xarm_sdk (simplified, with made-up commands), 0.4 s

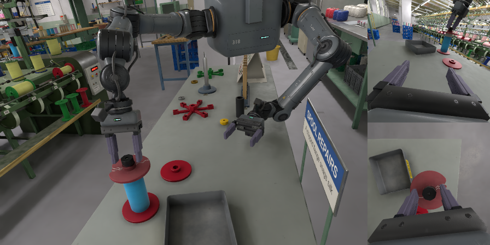R 587 -576 191, 29 -7 -96, -21 -98 0, 55. L 430 -199 71, 66 -75 -10, -75 -66 0, 94. Base. Camera 1118 -473 544, -88 10 -47, 18 98 -12
right.set_servo_cartesian([587.3, -576.1, 191.2, 179.7, -17.1, -12.3])
right.set_gripper_position(497)
left.set_servo_cartesian([430.4, -199.3, 71.3, 178.9, -84.5, -47.4])
left.set_gripper_position(850)
base.move(0.0, 0.0, 0.0)

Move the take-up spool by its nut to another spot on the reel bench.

right.set_servo_cartesian([586.8, -577.0, 186.2, 179.7, -17.1, -12.3])
right.set_gripper_position(470)
left.set_servo_cartesian([430.5, -199.5, 71.2, 178.9, -84.5, -47.4])
base.move(0.1, 0.0, 0.0)
